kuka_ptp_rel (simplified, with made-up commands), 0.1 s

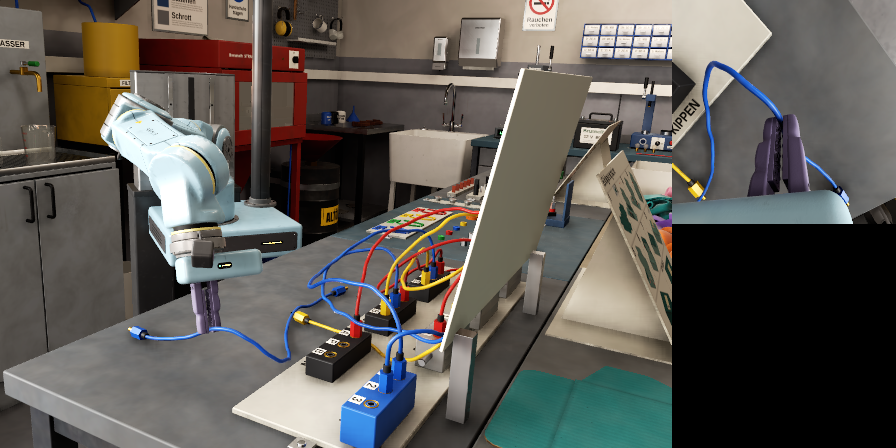R joints 35 76 66 49 135 -73 27, 797 -176 78, 35 3 -94, 5 -100 -1, 4. Torso joints 552. Camera 1506 -349 393, -87 43 -24, 43 90 4

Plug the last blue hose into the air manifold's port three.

PTP_REL {A1 -0.24, A2 1.20, A3 -0.12, A4 -0.62, A5 -1.53, A6 2.51, A7 -0.98}
GRIP(0.0)
